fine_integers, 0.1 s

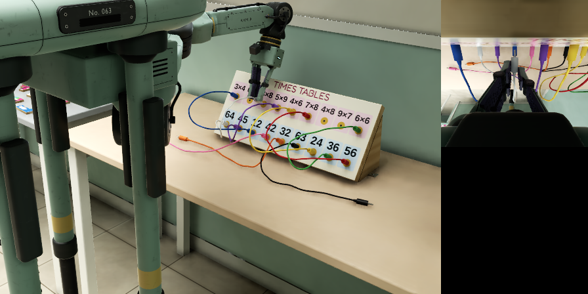R 785 108 172, -33 0 -94, 0 -100 0, 13. Base. Camera -420 -721 636, 71 57 -40, 64 -77 3
78461,10827,17222,30960,-45,-5227,1263,0,0,0

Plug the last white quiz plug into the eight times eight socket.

78929,10857,16974,30939,158,-5221,0,13,1,0
